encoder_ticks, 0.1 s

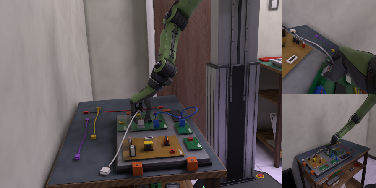R joints -9 40 56 -51 105, 264 -617 846, 6 -5 -100, -14 -99 4, 11, tips 16 28 125, 16 62 125, 6 45 63, -10 43 56. Torso joints 928. Base. Camera 1372 -864 1271, -94 22 -27, 24 97 -5
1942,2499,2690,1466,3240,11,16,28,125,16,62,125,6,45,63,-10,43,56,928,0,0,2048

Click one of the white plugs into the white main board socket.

1953,2495,2675,1466,3229,0,17,44,120,18,45,120,6,45,63,-10,43,56,928,0,0,2048
